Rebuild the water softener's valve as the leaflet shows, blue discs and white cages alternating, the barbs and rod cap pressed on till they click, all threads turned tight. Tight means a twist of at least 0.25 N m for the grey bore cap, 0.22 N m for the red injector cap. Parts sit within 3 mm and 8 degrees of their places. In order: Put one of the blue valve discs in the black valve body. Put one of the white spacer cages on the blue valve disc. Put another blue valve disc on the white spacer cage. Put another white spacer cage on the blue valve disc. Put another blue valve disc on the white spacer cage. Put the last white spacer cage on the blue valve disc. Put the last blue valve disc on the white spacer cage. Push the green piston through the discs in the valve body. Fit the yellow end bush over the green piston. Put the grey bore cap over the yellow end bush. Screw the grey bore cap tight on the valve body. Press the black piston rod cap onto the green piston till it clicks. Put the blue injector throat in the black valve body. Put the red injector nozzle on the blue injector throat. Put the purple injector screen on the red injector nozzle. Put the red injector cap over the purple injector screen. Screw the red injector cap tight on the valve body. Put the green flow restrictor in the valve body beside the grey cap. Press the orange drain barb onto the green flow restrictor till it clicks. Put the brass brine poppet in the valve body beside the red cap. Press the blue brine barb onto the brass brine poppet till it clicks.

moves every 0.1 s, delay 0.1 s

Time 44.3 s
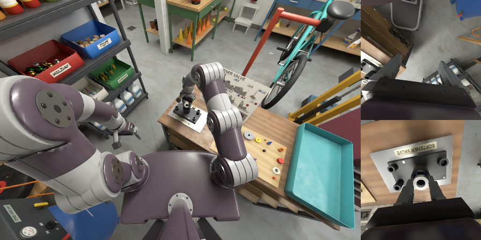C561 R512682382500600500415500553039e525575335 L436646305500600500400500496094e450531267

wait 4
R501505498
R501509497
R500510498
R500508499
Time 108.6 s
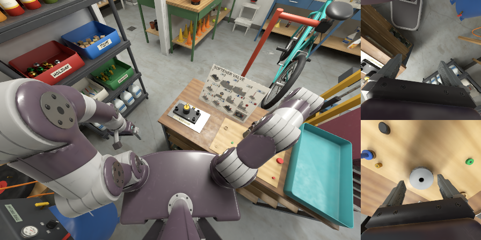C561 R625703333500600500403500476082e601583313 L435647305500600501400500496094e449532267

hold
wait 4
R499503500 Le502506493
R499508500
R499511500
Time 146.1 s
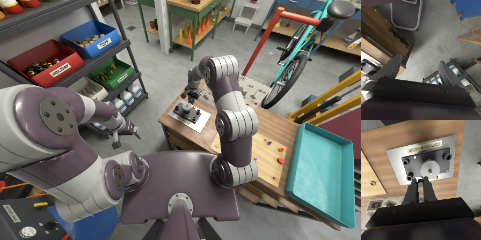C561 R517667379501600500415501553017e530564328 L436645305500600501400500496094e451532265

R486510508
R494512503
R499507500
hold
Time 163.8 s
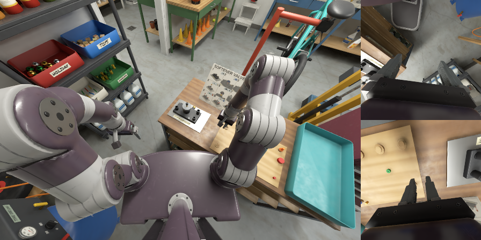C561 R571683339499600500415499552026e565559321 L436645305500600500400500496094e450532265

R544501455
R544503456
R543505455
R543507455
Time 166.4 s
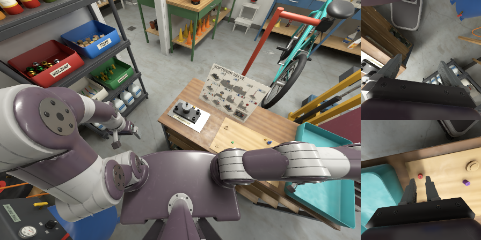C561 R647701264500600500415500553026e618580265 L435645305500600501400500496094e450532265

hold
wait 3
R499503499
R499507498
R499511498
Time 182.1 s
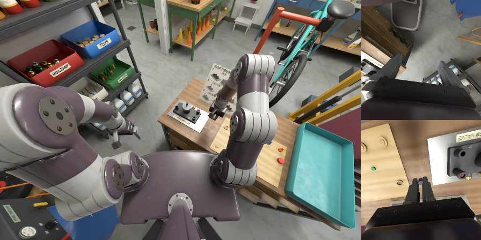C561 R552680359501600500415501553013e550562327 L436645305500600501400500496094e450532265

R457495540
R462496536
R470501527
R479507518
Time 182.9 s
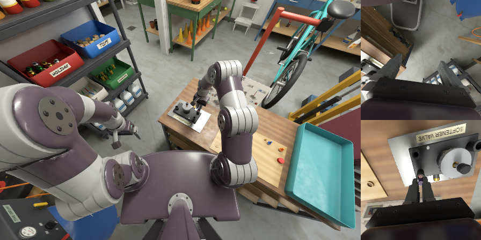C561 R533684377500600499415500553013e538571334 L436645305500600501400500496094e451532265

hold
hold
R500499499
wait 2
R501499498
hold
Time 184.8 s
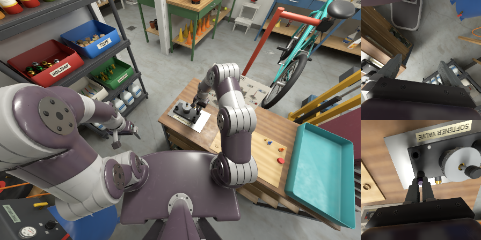C561 R534689377500600500415500553013e538576336 L436645305500600500400500496094e451532265

hold
R500499499
hold
R500499499500500500510
hold
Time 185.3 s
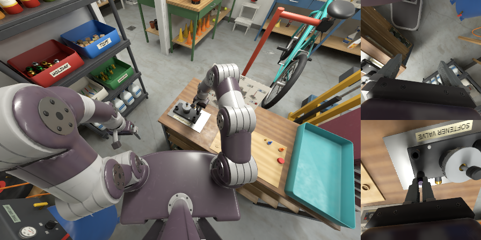C561 R534689377500600500415500553013e538576336 L436645305500600500400500496094e450532265

hold
hold
R501493499
R501486499
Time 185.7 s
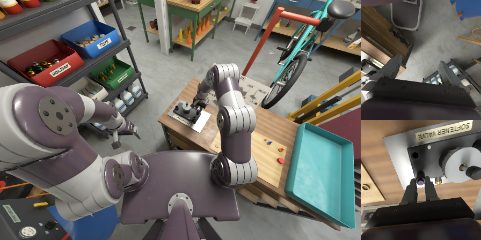C561 R534688377500600500415500553023e538576335 L436645305500600500400500496094e451532265

R502480497500499500500
R505478495500498500527
R512485491500497500500
R521493486500496500500
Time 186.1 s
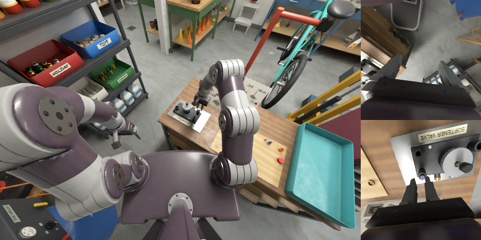C561 R536681375500600500414500551050e540569332 L436645305500600500400500496094e451532265

R532498478500494500500
R542499472500492500500
R549500467500490500500
R552501465500488499500
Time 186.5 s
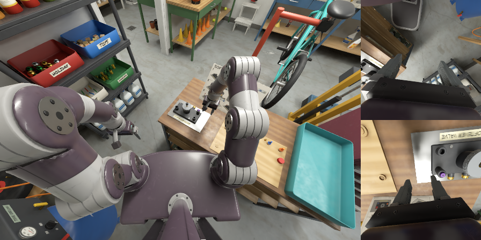C561 R550681366499600500409499542050e547565330 L436645305500600500400500496094e450532265

R553501464500487499500
R552501464500487499500
R552501464499488499500
R553502464499488499500
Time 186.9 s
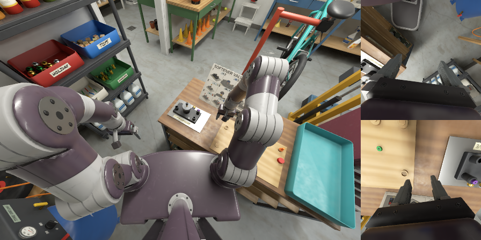C561 R573681351499600501403499524050e562561324 L435645305500600500400500496094e450532265

R553502463500488499500
R553502464500487499500
R553503464499487499500
R553506464499488499500
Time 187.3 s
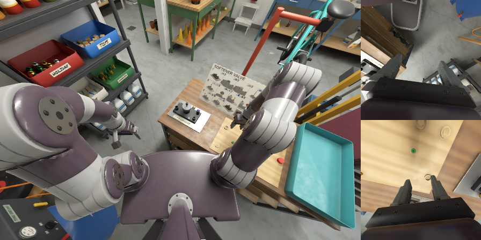C561 R595683336499600501400499506050e578561316 L435645305500600501400500496094e450532265

R552507465500488499500
R552508465500488499500
R552509465500488498500
R553510465500488498500
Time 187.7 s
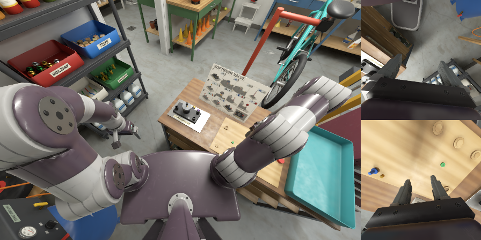C561 R618686322498600501401498488050e594565305 L435645305500600501400500496094e450532265

R552509465499488499500
R552509465499488499500
R553509465500488498500
R552510465500488498500
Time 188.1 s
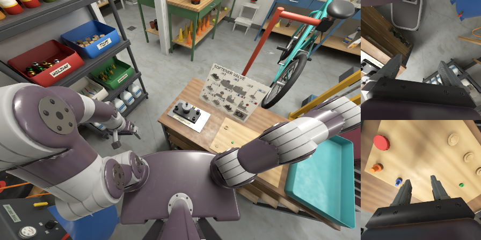C561 R643691305499600501405499468050e610574292 L435645305500600501400500496094e450532265

R551509466500488498500
R547509469500489499500
R537511476499492499500
R526514483499494498500
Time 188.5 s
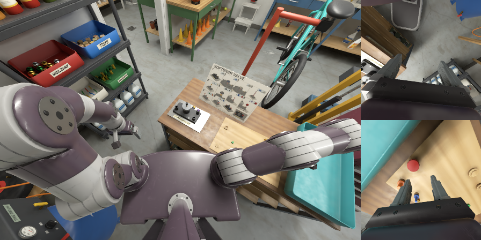C561 R661694293498600501411499455050e617583284 L435645305500600501400500496094e450532266

R514515491
R506513497
R501508499
hold
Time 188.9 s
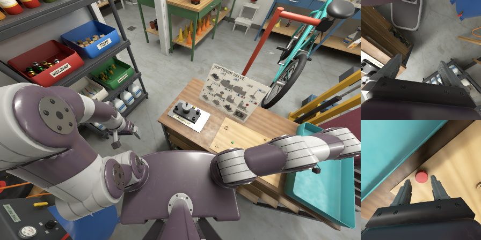C561 R666701290500600500413500451050e621592281 L435645305500600501400500496094e450532266

hold
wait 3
R499499501
hold
hold
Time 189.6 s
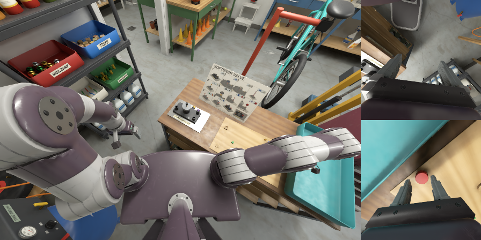C561 R666701290500600500413500451050e621592281 L435645305500600501400500496094e450532266

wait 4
R498503499
R497507498
R497511498
R498512499
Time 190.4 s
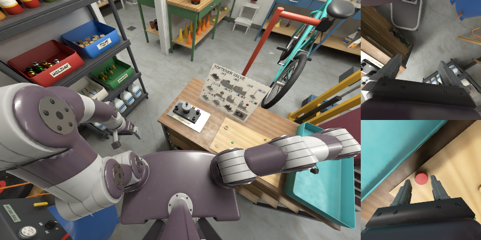C561 R666703290500600500413500451050e621594281 L435645305500600501400500496094e450532266

R499510499
R499508500
R499504500
hold
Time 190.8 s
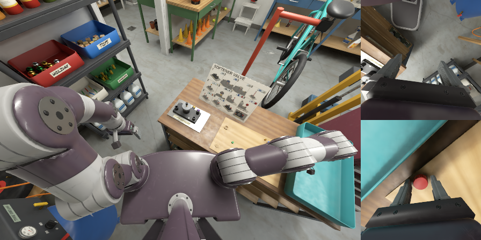C561 R666708289500600500413500451050e621598281 L435645305500600501400500496094e450532266

hold
R499499500500500500476
hold
hold
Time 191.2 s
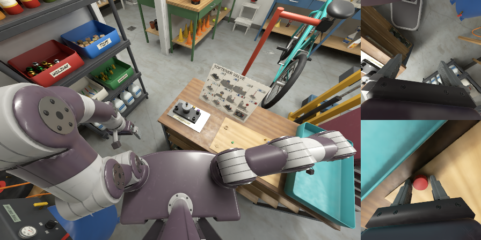C561 R666708289500600500413500451037e621598281 L435645305500600501400500496094e450532266

hold
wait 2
R498492500
R496486502500499500500
R488482508500495500500
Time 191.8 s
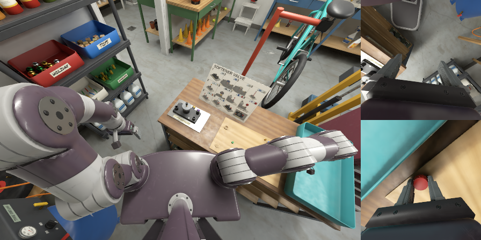C561 R665705290500600500413500451037e621595281 L435645305500600501400500496094e450532266

R477482514500489500500
R464483523500483501500
R455484530500477501500
R450484533500474501500
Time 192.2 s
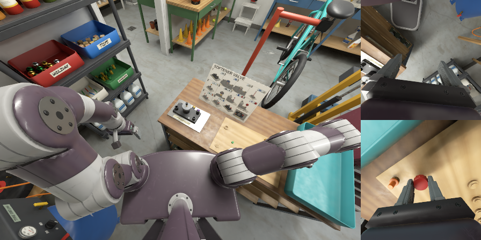C561 R654699297501600500424500435037e617586286 L435645305500600501400500496094e450532266

R447484533500473501500
R447484534500473501500
R447484534500473501500
R447485534500473501500
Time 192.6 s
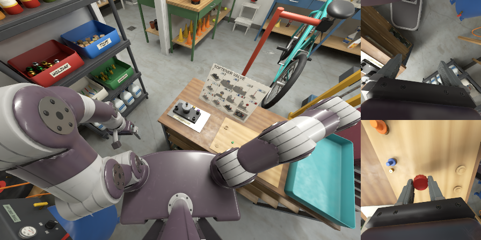C561 R630692313501600499459500409037e603572299 L435645305500600501400500496094e450532265

R447485534501473501500e471480528 Le500500499
R447485534501473501500
R447485534500473501500
R446487535500473501500
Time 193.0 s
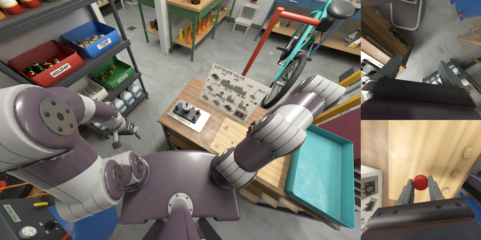C561 R608686328501600499498499400037e589564310 L435645305500600501400500496094e450533265

R446489535500473502500
R446491535500472502500
R447492535501472501500
R446494535501472501500
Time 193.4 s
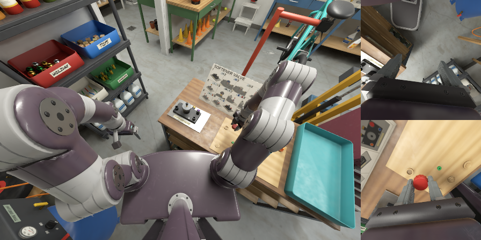C561 R588683341501600499533499406037e577561317 L435645305500600501400500496094e450533265

R446495535501472501500
R446495535500472502500
R446494536500472502500
R446494536501472501500
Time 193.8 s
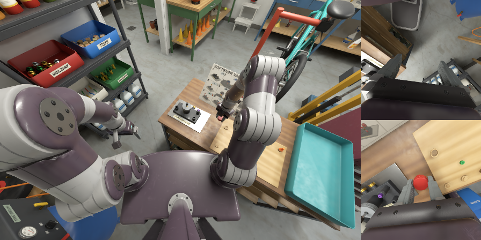C561 R565680356501600499568499427037e560561325 L436645305500600501400500496094e450533265

R446495535501472501500
R449495534501474502500
R453496531501476502500
R463501524501481501500
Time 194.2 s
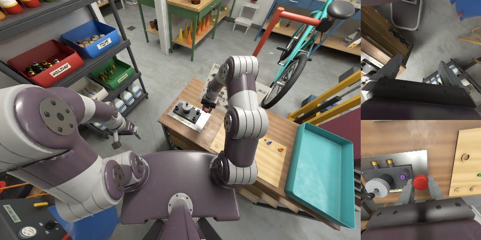C561 R543678371501600500591499459037e545564329 L436645305500600501400500496094e451533265

R474506516500487501500
R486511509
R494512504501498501500
R499508501
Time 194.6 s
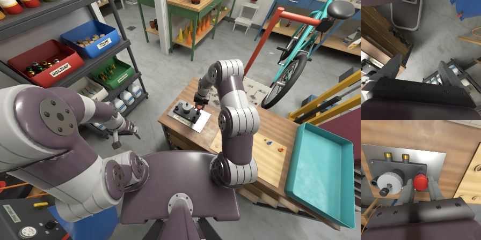C561 R534682377500600499596500474037e538570333 L436645305500600501400500496094e451533265

hold
hold
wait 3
R501499498
hold
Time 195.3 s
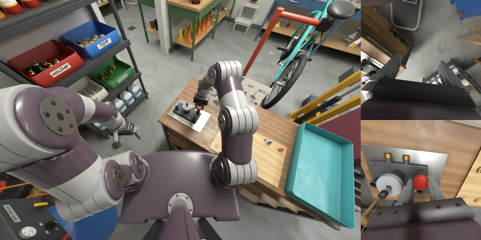C561 R533683377500600500597500474037e538572334 L436645305500600500400500496094e451533265

hold
hold
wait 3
R500504499
R501508498
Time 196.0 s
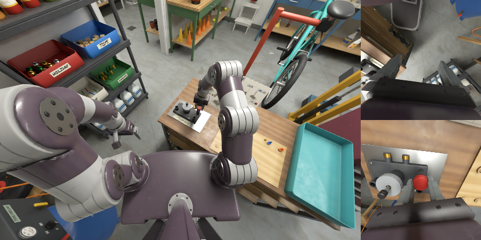C561 R534683377500600500597500474037e538572334 L436645305500600500400500496094e451533265

R501510498
R500510498
R500509498
R500507499
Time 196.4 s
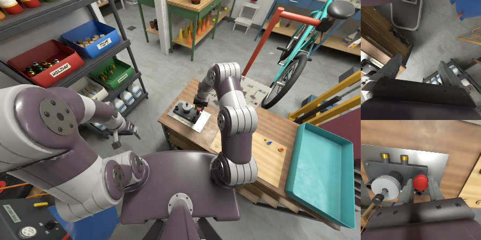C561 R534688376500600500597500474037e538575335 L436645305500600501400500496094e451533265

hold
R501501499
hold
hold
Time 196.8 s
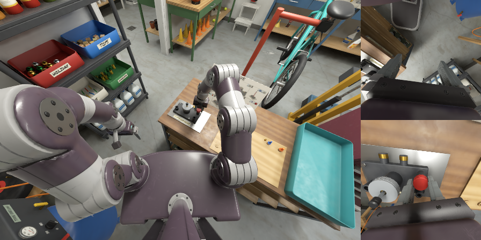C561 R534689376500600500597500474037e538576336 L436645305500600501400500496094e451533265

R500501499500524500500
R500501500500548500500
R500501500500558500500
R500501500500559500500
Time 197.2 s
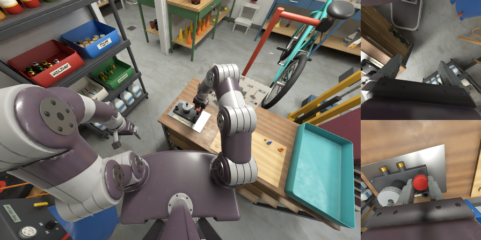C561 R533689377500600500576500435037e538576336 L436645305500600501400500496094e451533265

R500501500499559500500
R500501500499559500500
R500501500499559500500
R500501500499559500500
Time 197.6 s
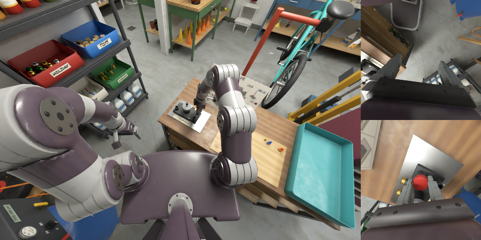C561 R533689377500600501488501401037e538576336 L436645305500600501400500496094e451533265

R501501500499559500500
R501501500499559500500
R501501500499559500500
R501501500499559501500
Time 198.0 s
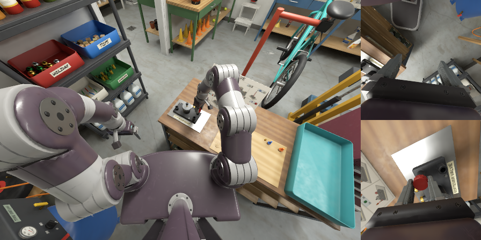C561 R534689377501600501417501445037e538577336 L436645305500600501400500496094e451533265

R501501500499559501500
R501501500499559501500
R501501499500559501500
R501501499500559500500
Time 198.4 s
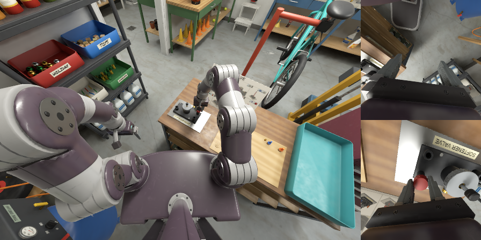C561 R534690377500600500404500528037e538577336 L436645305500600501400500496094e451533265

R501501499500559500500
R501501499500559500500
R501501499500559500500
R501500499500559500500
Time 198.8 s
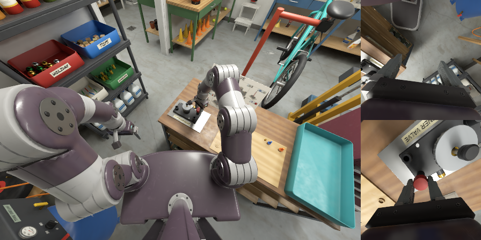C561 R534690377500600500450500586037e538577336 L436645305500600501400500496094e451533265

R501500499500559500500
R500500499500559500500
R500500499499559500500
R500500499499559500500
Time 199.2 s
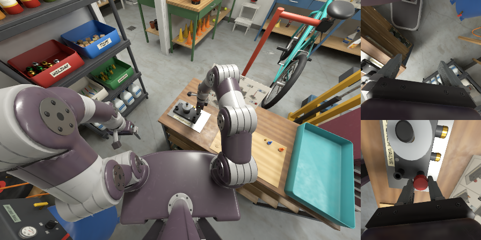C561 R534690377500600500544500590037e538577336 L436645305500600501400500496094e451533265

R500500499499558500500
R500500499500554500500
R500500499500534500500
R500500499500513500500
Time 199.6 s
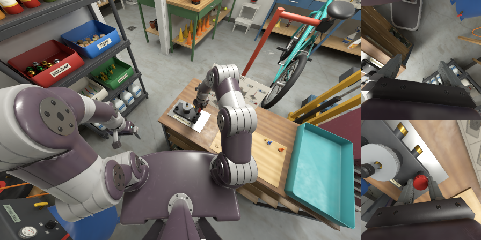C561 R534690376500600500591500541037e538577336 L436645305500600501400500496094e451533265

hold
hold
R500500499500500500511
hold
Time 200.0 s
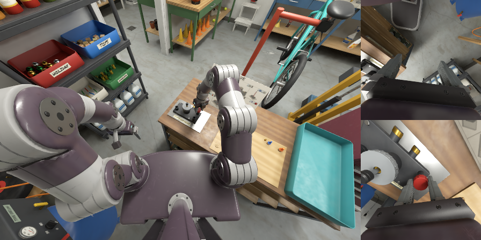C561 R534690376500600500593500536045e538577335 L436645305500600500400500496094e451533265

hold
hold
R501499499500495500500
R501499499500475501500
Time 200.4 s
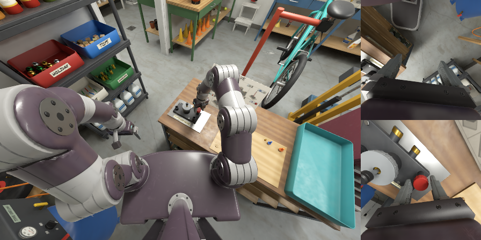C561 R534690376500600500593500537048e538577335 L436645305500600500400500496094e451533265

R500499499500453501500
R500499499501443500500
R500499500501441500500
R500499499500440500500
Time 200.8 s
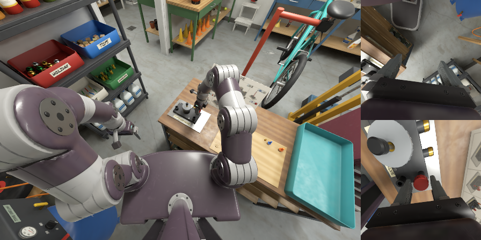C561 R534690376500600500539500592048e538577335 L436645305500600500400500496094e451533265

R500499499500440500500
R500499499500441501500
R500499499500441501500
R501499499500440500500
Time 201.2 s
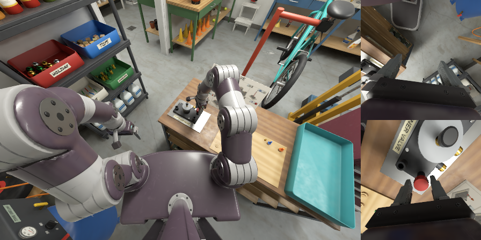C561 R534690376500600500453500588048e538577335 L436645305500600500400500496094e451533265

R501499500501440500500
R500499499501441500500
R500500499500441500500
R500500499500441500500
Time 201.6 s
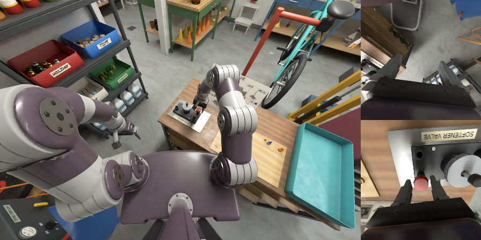C561 R534690377500600500402500519048e538577335 L436645305500600500400500496094e451533265

R500499499500441500500
R500499499500440500500
R500499499500440500500
R500499499500441501500e500498503 Le500500499
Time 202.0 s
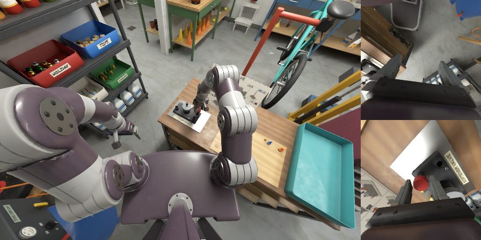C561 R534690376500600500423500436048e538577335 L436645305500600500400500496094e451533265

R500499500501441501500
R501499500501440500500
R501498499501440500500
R500499499500441500500
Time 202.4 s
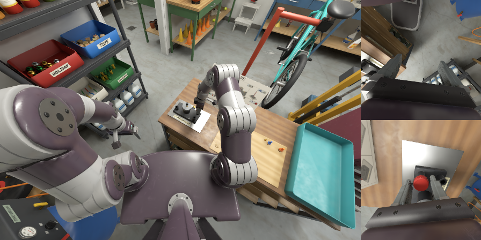C561 R534690377500600500490500401048e538576336 L436645305500600500400500496094e451532264

R500499499500441500500
R500499499501441500500
R500499499501441501500
R500499499500440500500
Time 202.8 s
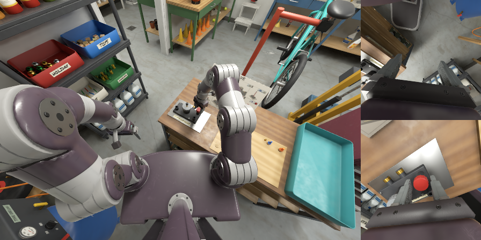C561 R534689377500600500578500437048e538576336 L436645305500600500400500496094e451532265

R501499499500444500478
R500500499501465500500
hold
R500500499500498501500
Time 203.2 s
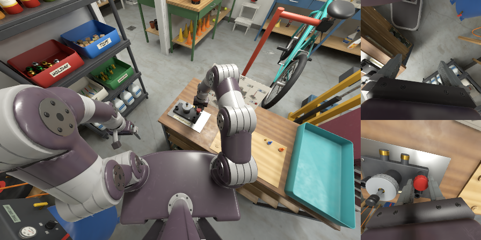C561 R534689377501600500599499486037e538577336 L436645305500600501400500496094e451532265

R500500499500504501500
R500500499500525500500
R500500499500547500500
R500500499500558500500
